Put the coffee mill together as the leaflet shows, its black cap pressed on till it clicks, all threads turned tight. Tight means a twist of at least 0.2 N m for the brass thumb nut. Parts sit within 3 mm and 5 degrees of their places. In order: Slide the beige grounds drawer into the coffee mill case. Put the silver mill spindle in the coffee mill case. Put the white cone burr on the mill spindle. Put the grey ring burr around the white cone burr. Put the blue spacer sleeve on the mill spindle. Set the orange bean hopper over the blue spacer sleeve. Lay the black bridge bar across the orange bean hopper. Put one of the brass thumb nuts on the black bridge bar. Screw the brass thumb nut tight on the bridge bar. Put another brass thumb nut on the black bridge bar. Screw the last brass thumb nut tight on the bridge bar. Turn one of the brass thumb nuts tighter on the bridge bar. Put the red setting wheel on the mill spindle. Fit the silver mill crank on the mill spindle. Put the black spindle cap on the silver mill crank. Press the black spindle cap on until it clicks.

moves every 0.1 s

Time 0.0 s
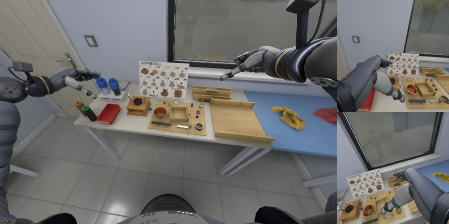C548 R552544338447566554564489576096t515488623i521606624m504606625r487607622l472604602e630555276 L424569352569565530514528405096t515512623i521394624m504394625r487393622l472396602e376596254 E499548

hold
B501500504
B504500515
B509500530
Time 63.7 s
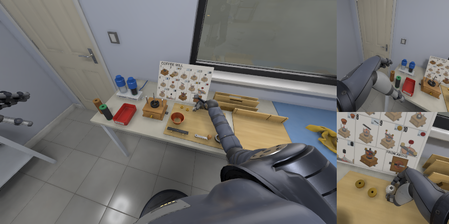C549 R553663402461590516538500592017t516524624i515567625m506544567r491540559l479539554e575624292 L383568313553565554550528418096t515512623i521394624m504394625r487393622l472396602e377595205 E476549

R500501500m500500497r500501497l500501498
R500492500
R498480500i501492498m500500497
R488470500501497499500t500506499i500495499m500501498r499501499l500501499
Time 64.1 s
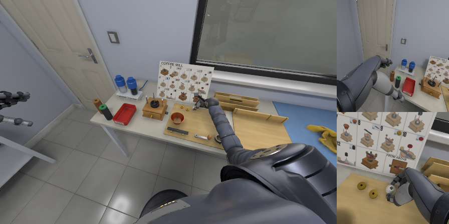C549 R552657401461591516538500593016t515524624i515568625m506544564r491541557l479540552e576624291 L383568313553565554550528418096t515512623i521394624m504394625r487393622l472396602e376595204 E476549

R475467500500494500500t500504499i500497499m500501500r499501500l500501500
R465467500500492500500m500500503r499501502l500500502
R461467499500491500500
R459468499500491500500m500500503r500500502
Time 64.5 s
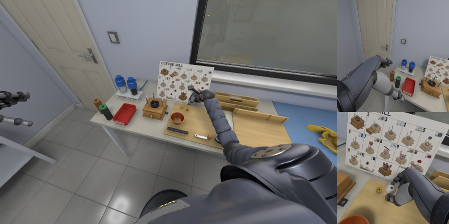C549 R537643401460591512526499597017t515524624i515568625m506544566r490542559l478540554e573622296 L383568313553565554550528418096t515512623i521394624m504394625r487393622l472396602e377595205 E476549

R459467500500491500500
R459467500500491500500
R459467499500491501500
R459469499499490501500
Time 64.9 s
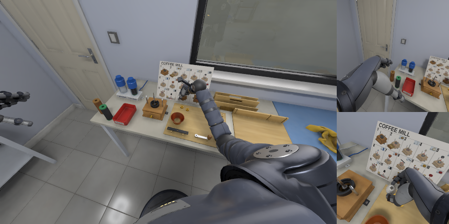C549 R518629401458591506513499599017t515524624i515569625m506544567r490541560l478540554e566619305 L383568313553565554550528418096t515512623i521394624m504394625r487393622l472396602e377595205 E476549

R458469500500490500500
R457470500500490500500
R456473500500489501500
R454478500500490501500
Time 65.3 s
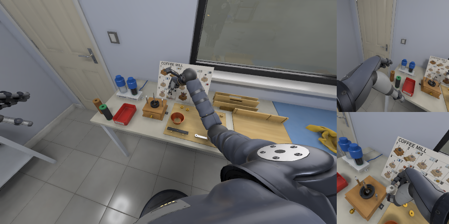C549 R499616401457591499497499600017t515524624i515569625m506544567r490541560l478540554e557613314 L383568313553565554550528418096t515512623i521394624m504394625r487393622l472396602e377595205 E476549

R451484499500492500500
R449491499500492500500
R451497499500492500500
R467504500500494500500
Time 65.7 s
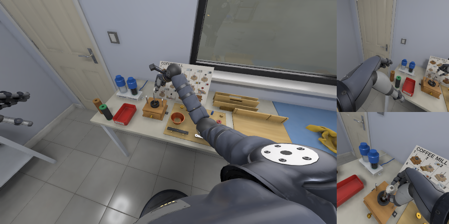C549 R478613400458591494485500599017t515524624i515569625m506544567r490541560l478540554e544608320 L383568313553565554550528418096t515512623i521394624m504394625r487393622l472396602e377595205 E476549

R485509500t501505499i501495499l500500501
R496509500500499501500t501504500i501495500
R499505500
R499502500r500500501
